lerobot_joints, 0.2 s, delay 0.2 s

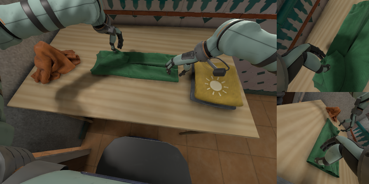R joints 77 65 -53 114 114 -70 2, 491 -98 840, 0 0 -100, 17 99 0, 34, tips 13 16 104, 17 63 105, 4 63 105. L joints 96 68 -71 103 103 -82 65, 586 175 865, -21 6 -98, -93 31 22, 29, tips 13 -21 103, 18 -61 105, 3 -63 105. Torso joints 125. Base. Head 8 48. Camera 218 11 1204, 41 9 -91, 13 -99 -4
{"right_j1.pos": 76.9, "right_j2.pos": 64.6, "right_j3.pos": -53.5, "right_j4.pos": 114.4, "right_j5.pos": 114.5, "right_j6.pos": -69.9, "right_j7.pos": 1.8, "right_grip.pos": 42, "right_thumb_x.pos": 12.8, "right_thumb_y.pos": 16.2, "right_thumb_z.pos": 104.4, "right_index_x.pos": 17.5, "right_index_y.pos": 62.8, "right_index_z.pos": 105.0, "right_middle_x.pos": 3.7, "right_middle_y.pos": 62.8, "right_middle_z.pos": 105.2, "left_j1.pos": 95.8, "left_j2.pos": 67.5, "left_j3.pos": -70.6, "left_j4.pos": 102.6, "left_j5.pos": 103.1, "left_j6.pos": -82.2, "left_j7.pos": 65.2, "left_grip.pos": 35, "left_thumb_x.pos": 13.0, "left_thumb_y.pos": -20.7, "left_thumb_z.pos": 103.3, "left_index_x.pos": 17.6, "left_index_y.pos": -60.8, "left_index_z.pos": 104.7, "left_middle_x.pos": 3.4, "left_middle_y.pos": -62.9, "left_middle_z.pos": 104.8, "t1.pos": 124.7, "forward.pos": 0.0, "left.pos": 0.0, "turn_left.pos": 0.0, "pan.pos": 7.9, "tilt.pos": 48.1}

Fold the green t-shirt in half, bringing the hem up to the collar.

{"right_j1.pos": 76.6, "right_j2.pos": 64.6, "right_j3.pos": -53.5, "right_j4.pos": 114.7, "right_j5.pos": 114.1, "right_j6.pos": -69.7, "right_j7.pos": 1.8, "right_grip.pos": 42, "right_thumb_x.pos": 13.0, "right_thumb_y.pos": 15.9, "right_thumb_z.pos": 104.4, "right_index_x.pos": 17.5, "right_index_y.pos": 62.5, "right_index_z.pos": 105.1, "right_middle_x.pos": 3.6, "right_middle_y.pos": 62.5, "right_middle_z.pos": 105.2, "left_j1.pos": 95.7, "left_j2.pos": 61.0, "left_j3.pos": -68.1, "left_j4.pos": 98.8, "left_j5.pos": 102.3, "left_j6.pos": -79.3, "left_j7.pos": 53.9, "left_grip.pos": 43, "left_thumb_x.pos": 13.0, "left_thumb_y.pos": -15.7, "left_thumb_z.pos": 104.3, "left_index_x.pos": 17.9, "left_index_y.pos": -62.9, "left_index_z.pos": 105.8, "left_middle_x.pos": 3.4, "left_middle_y.pos": -62.9, "left_middle_z.pos": 105.8, "t1.pos": 124.7, "forward.pos": -0.1, "left.pos": 0.0, "turn_left.pos": 0.0, "pan.pos": 7.9, "tilt.pos": 48.0}
